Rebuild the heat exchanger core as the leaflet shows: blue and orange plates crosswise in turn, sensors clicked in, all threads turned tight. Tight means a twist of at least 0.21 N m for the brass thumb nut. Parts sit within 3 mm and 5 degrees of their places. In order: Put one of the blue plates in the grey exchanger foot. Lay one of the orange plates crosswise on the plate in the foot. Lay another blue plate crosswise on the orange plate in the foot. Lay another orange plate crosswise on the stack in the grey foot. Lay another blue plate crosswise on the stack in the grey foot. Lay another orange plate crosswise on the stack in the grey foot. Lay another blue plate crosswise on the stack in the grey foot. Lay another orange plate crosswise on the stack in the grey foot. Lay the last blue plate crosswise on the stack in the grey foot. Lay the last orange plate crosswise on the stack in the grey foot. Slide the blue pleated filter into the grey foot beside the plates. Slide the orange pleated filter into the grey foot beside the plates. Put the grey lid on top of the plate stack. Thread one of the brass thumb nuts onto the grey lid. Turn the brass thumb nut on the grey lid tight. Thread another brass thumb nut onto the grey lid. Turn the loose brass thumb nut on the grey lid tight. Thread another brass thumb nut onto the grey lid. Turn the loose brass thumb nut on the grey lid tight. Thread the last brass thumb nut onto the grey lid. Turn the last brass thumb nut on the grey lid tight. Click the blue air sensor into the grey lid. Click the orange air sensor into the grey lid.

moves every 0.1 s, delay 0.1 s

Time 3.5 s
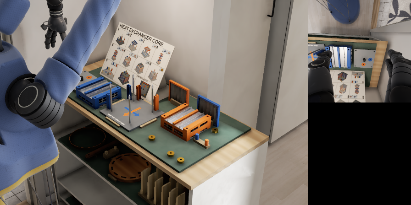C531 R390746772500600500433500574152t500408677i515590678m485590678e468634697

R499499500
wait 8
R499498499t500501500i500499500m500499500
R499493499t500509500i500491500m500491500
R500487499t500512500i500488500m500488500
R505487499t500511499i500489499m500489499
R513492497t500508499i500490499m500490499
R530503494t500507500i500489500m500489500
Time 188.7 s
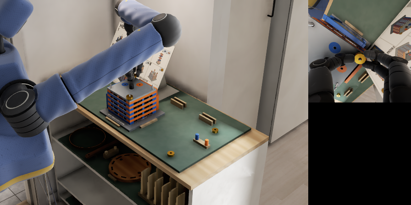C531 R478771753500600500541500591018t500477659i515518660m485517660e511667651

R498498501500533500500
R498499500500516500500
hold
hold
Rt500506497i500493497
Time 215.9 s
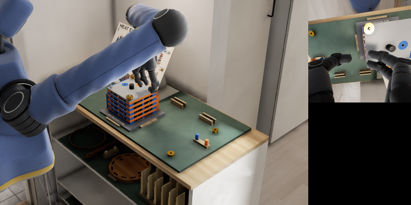C531 R498761701500600502429499570039t500468658i515530660m485530660e514645598

R521499443498458500500e497497445
R520500445498459500500e496500448
R520502447499460500500e496504447
R519512447499461499500e498511449
R519527447499461499500e501519453
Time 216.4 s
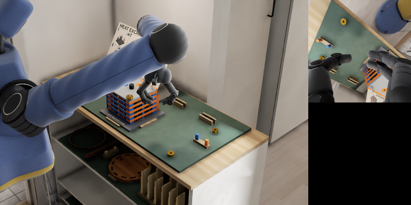C531 R509765672500600501400500504039t500468658i515530660m485530660e512646569

R519542447499460499500e503526455
R519552447499461500500e505532457
R516556453499465499500e507536464
R512557466499474499500e510535477
R506549480500484499500
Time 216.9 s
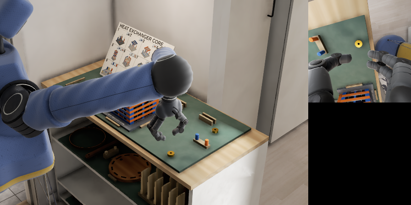C531 R519790650499600501413500450039t500468658i515530660m485530660e515662549

R501533492
R499517498e507519497
Re505512499
hold
hold
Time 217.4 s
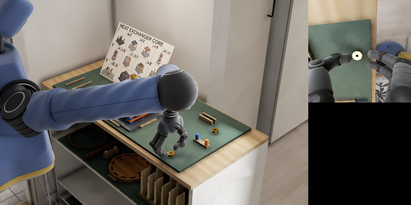C531 R519800648500600501416500445039t500468658i515530660m485530660e518669548

hold
hold
R499499501
hold
R499498501
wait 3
R501505504499500500500
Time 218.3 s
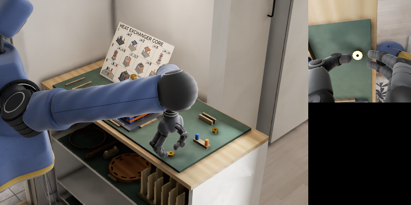C531 R519800648500600501416500445039t500468658i515530660m485530660e518669548

R503511506e508517506
R502515505e510527501
R501514501e507524497
R499508500
hold
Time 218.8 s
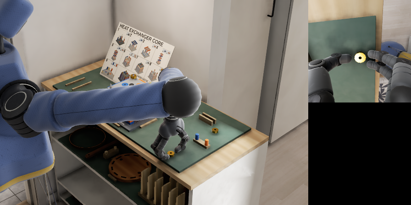C531 R521806649500600500416500445039t500468658i515529660m485530660e521677550

hold
hold
Rt500504500i500496500m500496500
Rt500505500i500495500m500495500
Ri500495500
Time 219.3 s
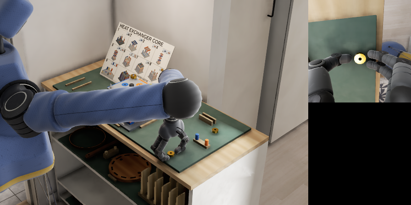C531 R521806650500600500416500445035t500470658i515528660m485528660e521677550

Rt500503500i500495500m500495500
Rt500502500i500495500m500495500
Rt500503500i500495500
Rt500503500i500495500m500495500
Rt500504500i500500501m500496500
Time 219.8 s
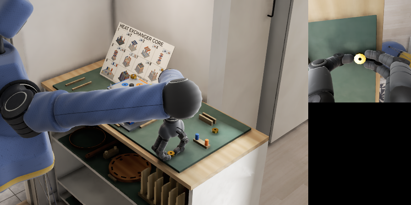C531 R521806650500600500416500445023t500475658i515520660m485520660e521677550

Rt500498500i500501500m500496500
Rt500498500m500495500
Rt500502499i500498499m500499499
Rt500506498i500495499m500499499
Rt500508497i500494498m500498498
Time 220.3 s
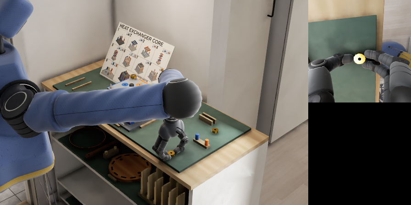C531 R521806650500600500416500445021t500475658i515520660m485518660e521677550

Rt500506498i500496499
Ri500495499
hold
R499497500i500495498m500496499
R499496500
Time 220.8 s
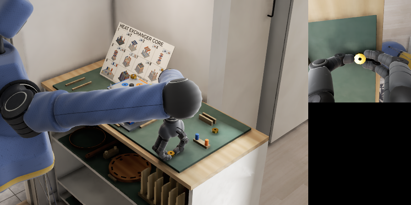C531 R521806649500600500416500445020t500477658i515519660m485517659e521677550

R499495501t500505498
R499492501
R498485502500499500500t500506498
R497469505500495500500i500494497
R496452512500489499500m500496498e491475502
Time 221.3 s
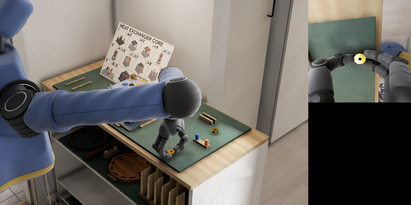C531 R520802650500600500417500444019t500477658i515520660m485517660e520674549

R493442525500476500500e491464516
R489439539499463500500t500507497i500493497m500495498e493460530
R488441547499455500500e493459538
R487446550499451500500e492462541
R487460549500450501500e493469543
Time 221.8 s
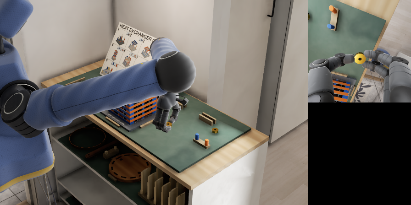C531 R516773667501600500461500408019t500477658i515519660m485517660e515653565

R486476549500450501500e496478545
R486490548500451500500e499486547
R486496550500451500500e499489549
R486499550500450500500e497490549
R486499549501450500500e495491547
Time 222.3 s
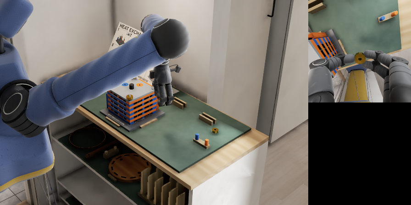C531 R509764692500600499549499413019t500477658i515519660m485517660e512643592

R486498549501450500500e493491547
R486498548501451500500e491492546
R487499547501453500500e489493545
R488499542501458500500e489494541
R492498529501470500500e492496527
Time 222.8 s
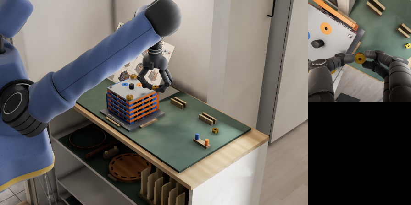C531 R502764719500600499599500490019t500477658i515519660m485517660e506637617

R495498516501483500500
R498498506501493500500
hold
hold
R498499501
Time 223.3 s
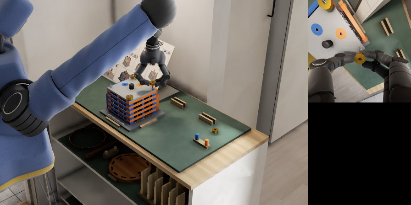C531 R501764723500600500600500506019t500477658i515519660m485517660e505636620

hold
hold
R498499503500496500500
R498500505500491500500
R498501508500485500500
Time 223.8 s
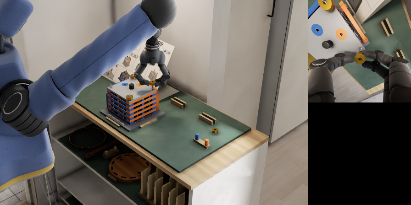C531 R501764725500600500599500512019t500477658i515519660m485517660e504636621

R499502510500482500500
R499503508500486500500
R499504504500493500500
R499505501
R499507500
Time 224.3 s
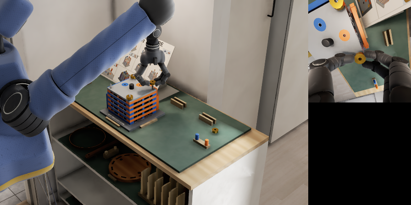C531 R501767728500600500595500531019t500477658i515519660m485517660e503637625

R498509500
R498509501500501499500
R498505501500505499500
R498501501500512500500
R498499501500522500500
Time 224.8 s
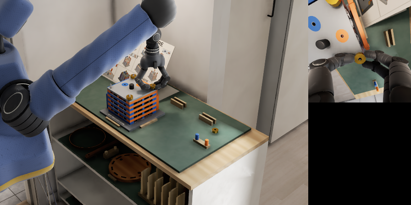C531 R501771728500600500597500526019t500477658i515519660m485517660e505639626

R498499501500531500500
R498499501500540500500e509512499
R498499501500547500500
R498499502500550500500
R498499502500551500500
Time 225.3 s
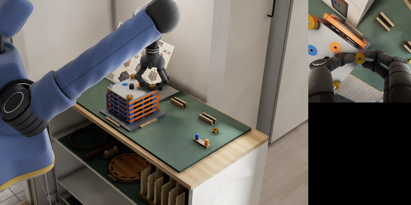C531 R500771728500600500591500460019t500477658i515519660m485517660e510646625

R498499502500551500500e509515500
R499499502500550499500
R499499501500550499500
R499499501500551500500
R499499501500551500500e508516500
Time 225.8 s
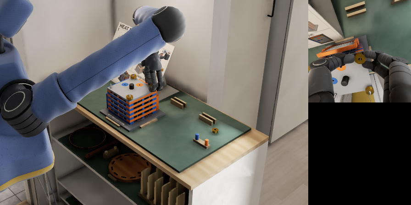C531 R500771728500600500523500403019t500477658i515519660m485517660e515653624

R499499501500551500500
R499499501500551500500
R499499500500551500500e507514500
R499499500500550500500
R499499500500550500500
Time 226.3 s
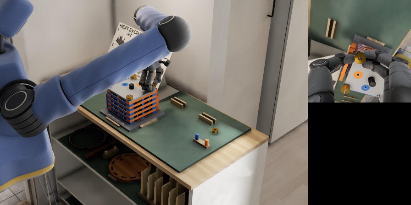C531 R501771728500600500436500423019t500477659i515519660m485517660e518660623

R499499500500550500500e506513501
R499499500500551500500
R498499499500549500500
R498499499500546500500e498496501
R498499499500546499500e495490502
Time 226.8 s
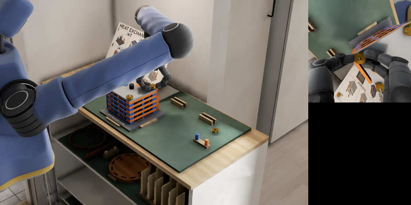C531 R501771728500600500401499511019t500477658i515519660m485517660e520664623

R498498500500548499500
R498499499500549500500
R498499499500548500500e502504500
R498498500500546500500e496492501
R497498500500546500500
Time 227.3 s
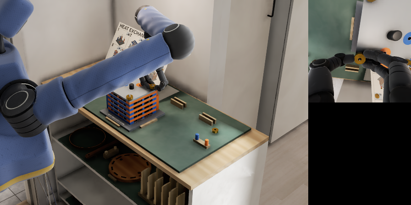C531 R501771728500600500438500578019t500477659i515519660m485517660e520663623

R497499500500548500500e503507499
R498499500500549500500e502504500
R497498500500548499500e497493501
R497498500500545499500e499497500
R497498500501546500500
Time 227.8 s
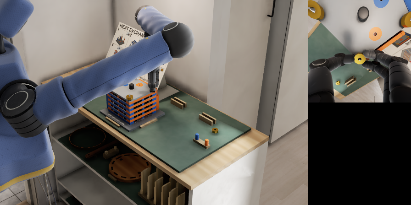C531 R501771728500600500527500596019t500477659i515518660m485517660e520663623

R497499500501548500500e506513498
R497499501500544500500
R497498501500526500500
R497498501500509500500
hold
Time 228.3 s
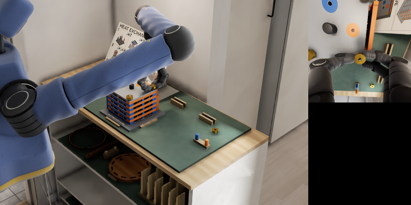C531 R501771728500600500576500565019t500477659i515519660m485517660e522667622

hold
R498499501500497500500t500504498i500496498m500496498e497494501
R498498501500494500500t500501500i500499500m500499500e494487502
R498498501500487499500t500499500i500501500m500501500
R498497501500479499500t500498500i500502500m500503500
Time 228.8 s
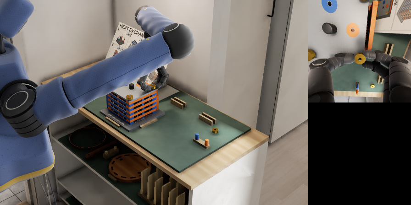C531 R501770728500600500572500569020t500476659i515520660m485518660e520663623

R498498501500467500500t500497499i500503499m500504499
R499497501500456500500t500495500i500506500m500507500e495491502
R499498500500451500500t500494500i500506500m500508500
R499497500500450500500t500498500e494488501
R499499500499450500500m500502500
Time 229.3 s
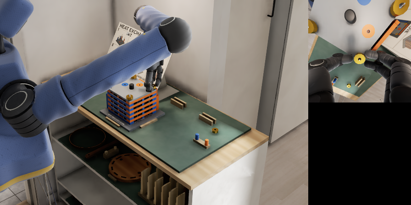C531 R501770728500600500510500599034t500470659i515526660m485526660e517658623

R499498501500450500500e493488502
R499499501500450500500t500501500
R499498501500450500500e493488502
R499498501500451500500
R498498501500451500500e492487502
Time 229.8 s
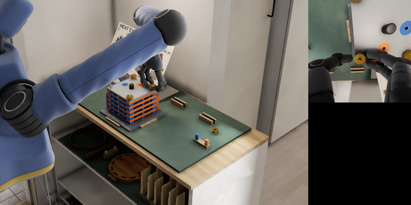C531 R501770728500600500422500562033t500471659i515527660m485527660e513651624

R498499501500450500500
R499498501500450500500
R499499501500450500500e491487503
R499499500500449500500
R498498500500449500500
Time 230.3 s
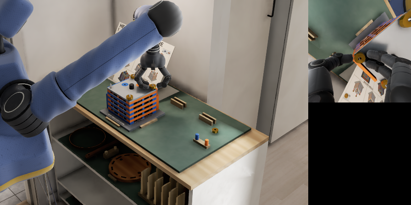C531 R501770728500600500401500485033t500471659i515527660m485527660e508643625

R498498500500448500500e489486504
R498498500500448500500
R498498501500448500500
R498499501500448500500e488486506
R499499500500448500500
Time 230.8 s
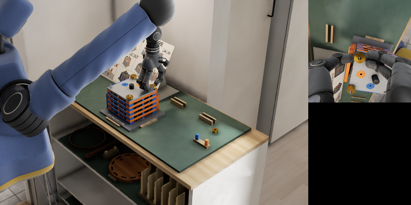C531 R501770728500600499464499407033t500471659i515527660m485527660e501635628

R498498500500448500500
R498499500500447500500e486486506
R499498500501448500500
R499498501501448500500e484485507
R498498501500448500500
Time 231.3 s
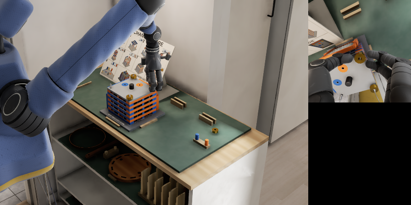C531 R501770728500600500546500411033t500471659i515527660m485527660e493626631

R498499500500448500500
R499499500500448500500
R499499500500447500500e483488510
R499499500500448500500
R498500500500451500500
